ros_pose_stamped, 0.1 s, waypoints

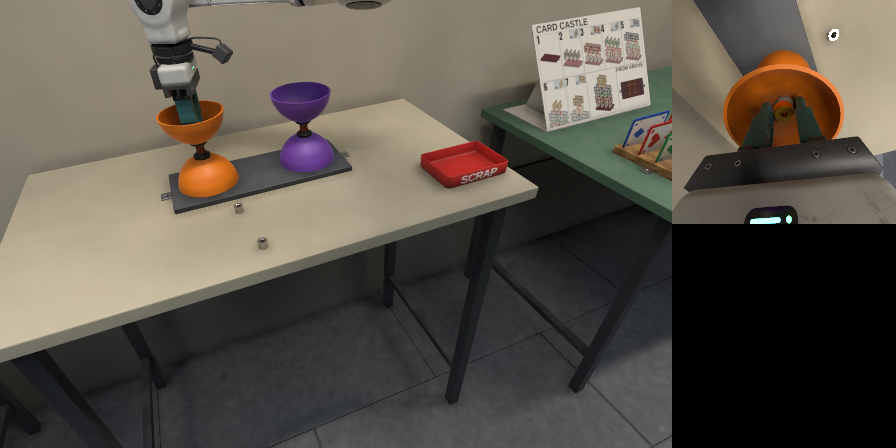R 821 334 141, 0 0 -100, -97 26 0, 33. Base. Camera 20 346 461, 74 -27 -61, -38 -93 -5
pose: {position: {x: 0.8209, y: 0.3341, z: 0.1408}, orientation: {x: -0.609, y: 0.793, z: 0.002, w: 0.001}}
gripper: {position: 0.0328}
base: {forward: 0.0000, left: 0.0000, turn_left: 0.000}

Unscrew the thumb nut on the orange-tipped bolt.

pose: {position: {x: 0.8214, y: 0.3340, z: 0.1402}, orientation: {x: -0.611, y: 0.791, z: 0.002, w: 0.001}}
gripper: {position: 0.0000}
